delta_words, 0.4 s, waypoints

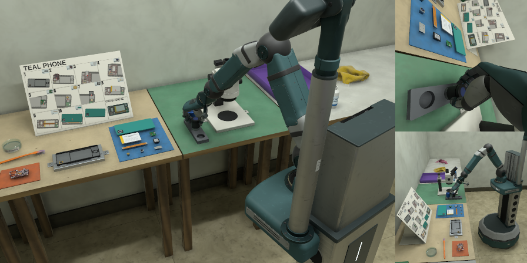R -26 891 1399, 15 95 26, -87 0 49, 33, tips 15 22 124, 21 70 125, 4 70 125. Base. Camera 947, -1 56 83, 100 2 0

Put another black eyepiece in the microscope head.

R up 12 tipaway 0 close 16t501511498i500493499m500496499 B500500500
